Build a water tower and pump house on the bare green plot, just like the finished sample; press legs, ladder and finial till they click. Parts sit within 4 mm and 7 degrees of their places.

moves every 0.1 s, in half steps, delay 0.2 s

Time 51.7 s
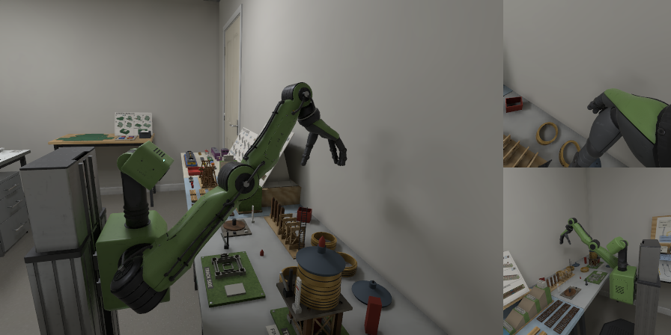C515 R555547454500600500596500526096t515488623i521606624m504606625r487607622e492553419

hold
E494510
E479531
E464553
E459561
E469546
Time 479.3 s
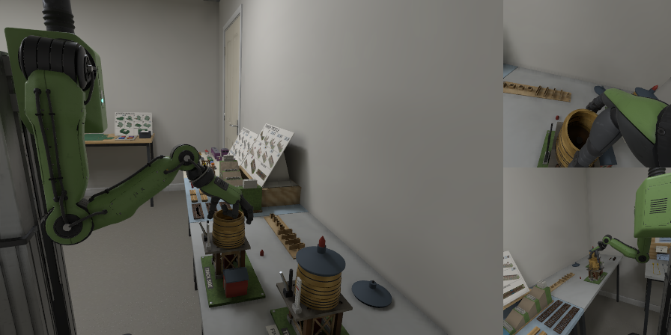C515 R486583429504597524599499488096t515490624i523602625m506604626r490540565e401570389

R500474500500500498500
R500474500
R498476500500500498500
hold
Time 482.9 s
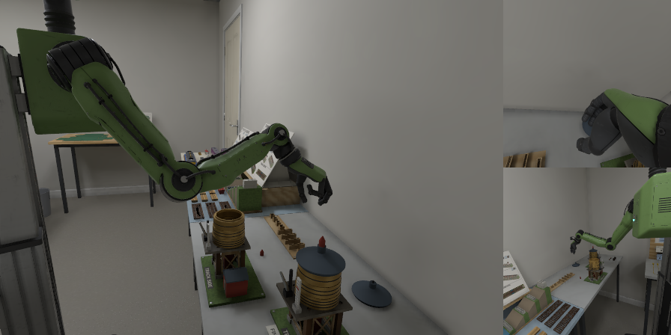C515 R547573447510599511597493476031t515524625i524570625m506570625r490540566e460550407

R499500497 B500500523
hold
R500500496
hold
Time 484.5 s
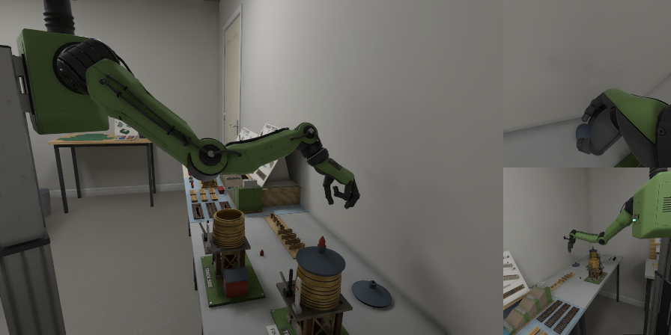C515 R570573431510599509586496448031t515524625i524570625m506570625r490540566e475535410

R553498409509526493500
R543498416510522491500
R532498433509518493500
R520498452507512494500
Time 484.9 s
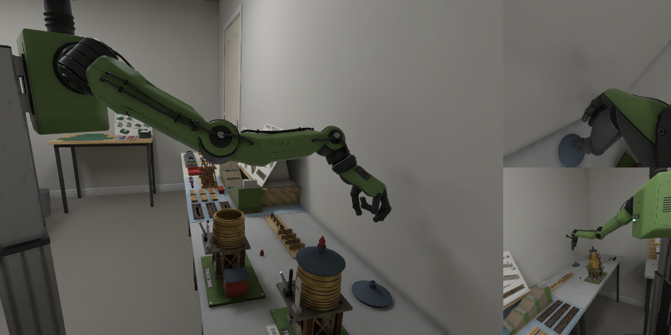C515 R582573412516598514574497433031t515524625i524570625m506570625r490540566e482524410

R508498475
R501498492501502498500
hold
hold
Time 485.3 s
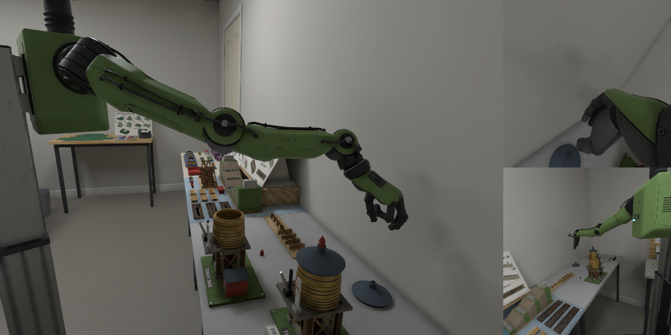C515 R585573406519597516570498429031t515524625i524570625m506570625r490540566e484520409

hold
R499506502e498508499
R499518502e500520500
R499532502e500532500
R500542500e500540500
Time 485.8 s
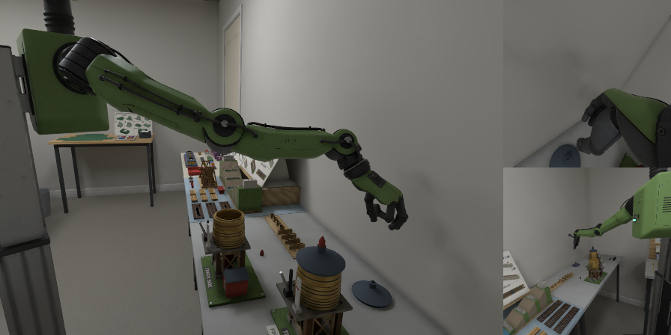C515 R585574406519597516570498429031t515524625i524570625m506570625r490540566e484522409

R500550500e499544502
R500552500e499546502
R499550502e499546502
R502544501e500544500
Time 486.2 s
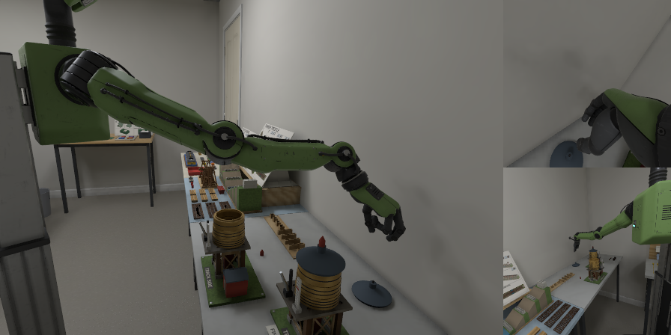C515 R585585406519597516570498429031t515524625i524570625m506570625r490540566e484531409

R500544500e500546500
R500544500e500546500
R500546500e498546499
R500546500e500546500
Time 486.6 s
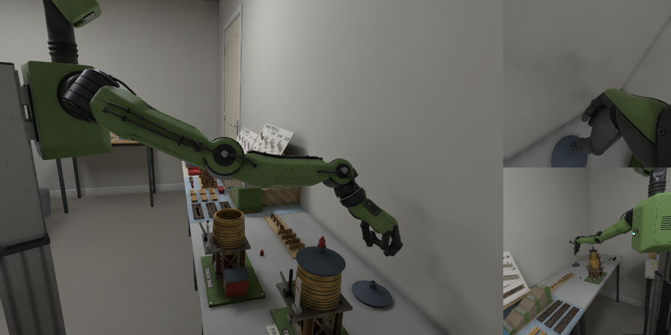C515 R585595406519597516570498429031t515524625i524570625m506570625r490540566e484541409

R500546500e500546500
R500546500e500546500
R500544500e500546500
R500542500e500546500
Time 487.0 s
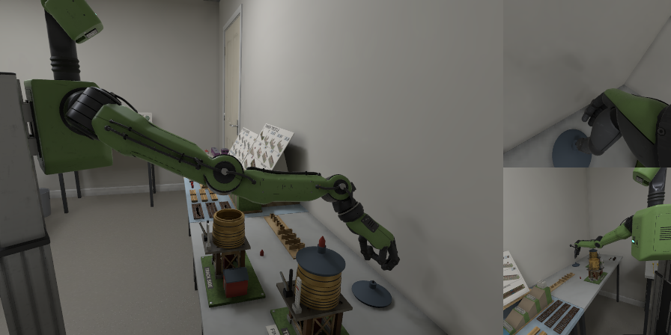C515 R585603406519597516570498429031t515524625i524570625m506570625r490540566e484551409

R500536500e499546497
R499524502e499536497
R499510502e500518500
hold
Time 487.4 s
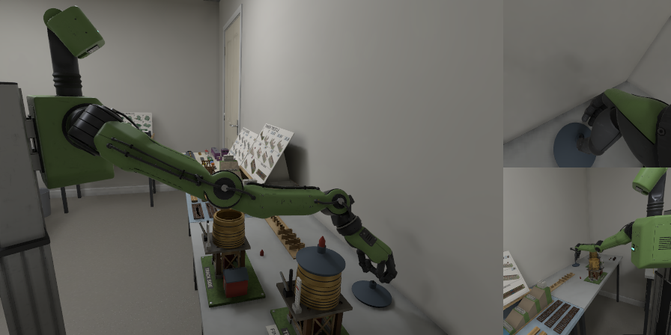C515 R585612406519597516570498429031t515524625i524570625m506570625r490540566e484560409

hold
hold
R500502500
hold
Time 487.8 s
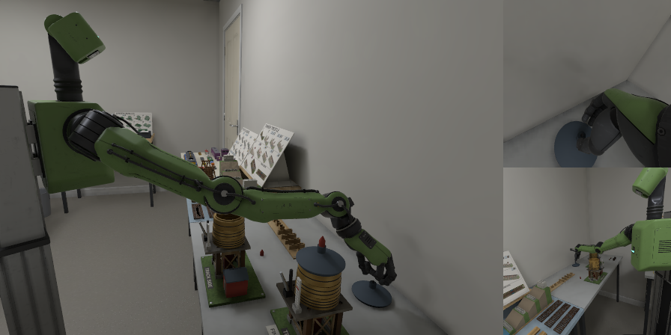C515 R585612406519597516570498429031t515524625i524570625m506570625r490540566e484560409

hold
R497502501
hold
hold
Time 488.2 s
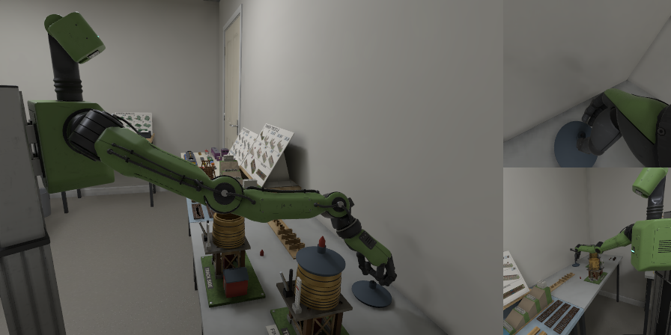C515 R585613406519597516570498429031t515524625i524570625m506570625r490540566e484560409

hold
R500502500502504496500
R500506500504506495500
R500516500503502497500
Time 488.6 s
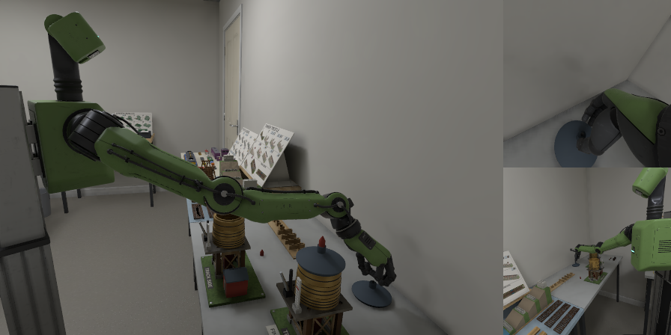C515 R585613406521596516569497427031t515524625i524570625m506570625r490540566e483561409

R500524500501498498500
R500528500501496498500
R500526500500496500500
R500516500
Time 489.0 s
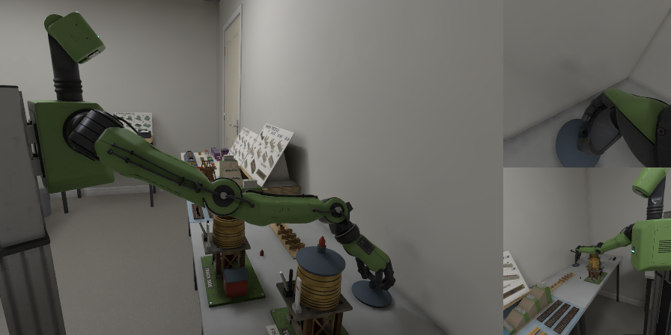C515 R585617406522596518569497428031t515524625i524570625m506570625r490540566e483562409

R500506500500498500500
R500500500
hold
Rt500505500i500496500m500496500
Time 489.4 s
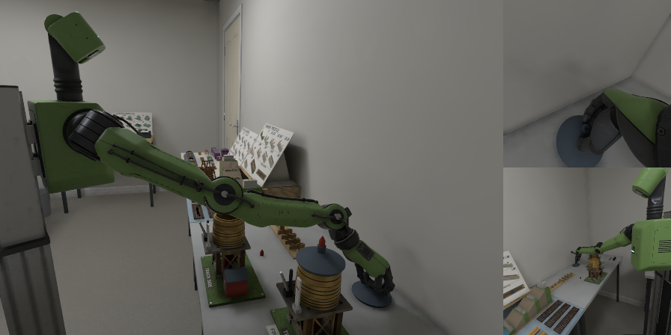C515 R585620406522596518571497429031t515524625i524570625m506570625r490540566e483561410

Ri500495500m500495500
Rt500505500i500495500m500495500
Rt500505500i500495500m500495500
Rt500504500i500495500m500495500
Rt500499500i500495500m500495500
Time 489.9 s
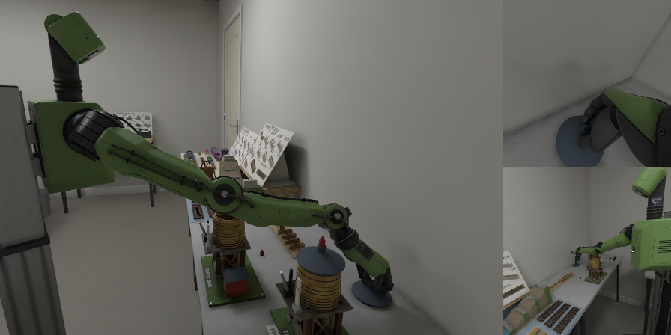C515 R585619406522596518571497429019t515529625i524564626m506564625r490540566e483561410

Ri500494500m500494500
Ri500494500m500494500
Ri500494500m500494500
Ri500494499m500493499
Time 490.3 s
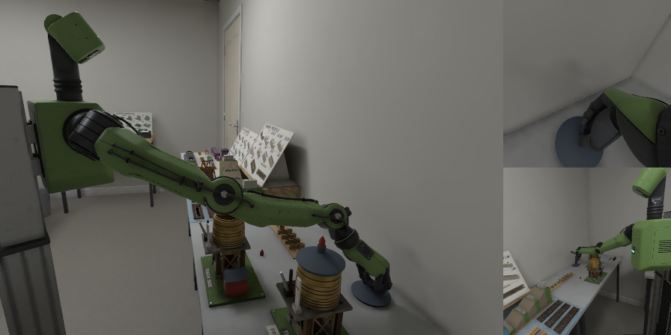C515 R585619406522596518571497429016t515527625i524557626m506559626r490540566e483561410

Rm500493499
Rt500507498i500498499m500497498
Rt500513497i499497499m500498498r500500499
Rt501517496i498496498m499497498r500500497
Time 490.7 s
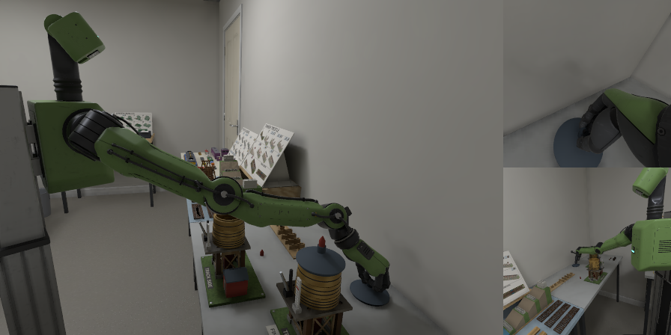C515 R585619406522596518571497429013t515525625i524553625m507555626r490540566e483561410

Rt501515497i498495498
Rt501513497i498494498r500500497
Ri499493498r500500497
hold
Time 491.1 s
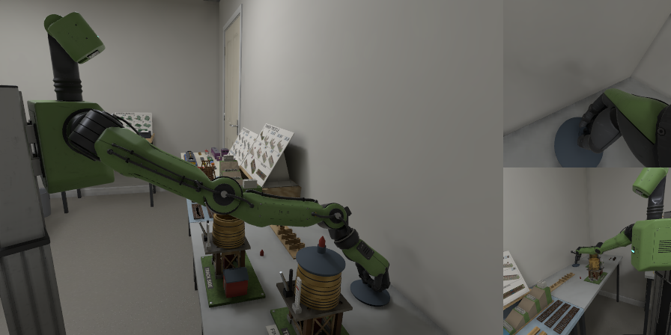C515 R585619406522596518571497429011t515528625i524554626m506555625r490540563e483561410

Rr500500497
R500502500
R500498500i498493497r500501497
R500488500e500488500
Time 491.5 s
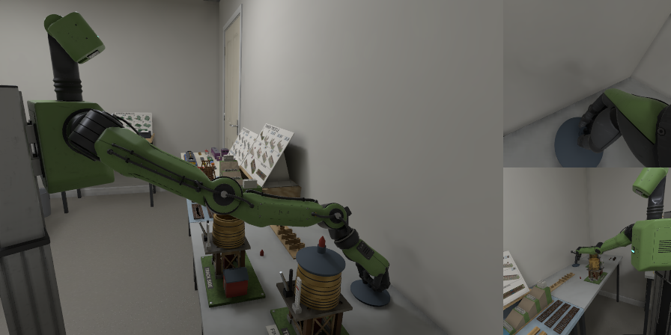C515 R585619406522596518571497429011t515528625i524554626m506555625r490540559e483561410

R500476500t501511497i498494497m500498499r500501498e500474500
R499464502t502509498i498495498m500499500r500501499e500462500
R497456501t502508498e500460500
R500448500i498494498e499456497
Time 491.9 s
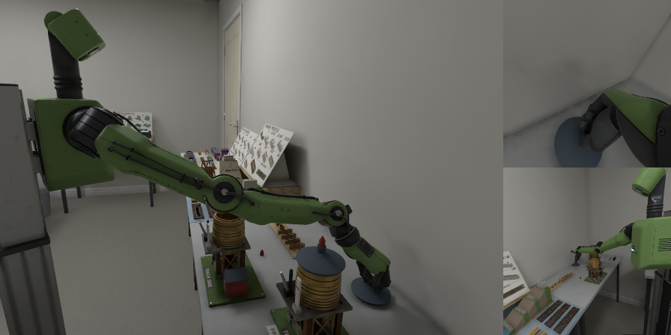C515 R585616406522596518570497429010t514529624i524554625m506555625r490542557e483557410

R500446500m500498499r500500501e499456497
R498448499e499456497
R498450499e499456497
R498452499e500456500
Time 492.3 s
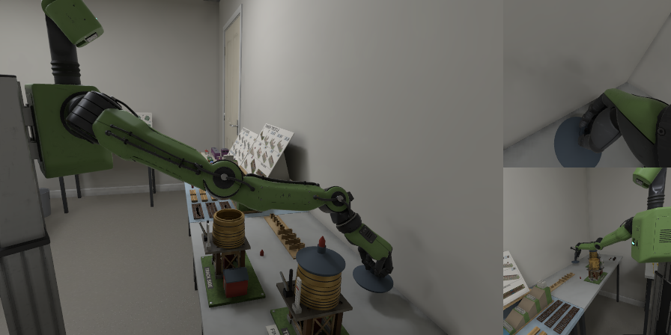C515 R585604406522596518570497429010t515529624i524554626m506555625r490542557e483547409

R498452499e500454500
R498454499e500456500
R498454499e500456500
R497454501e500456500
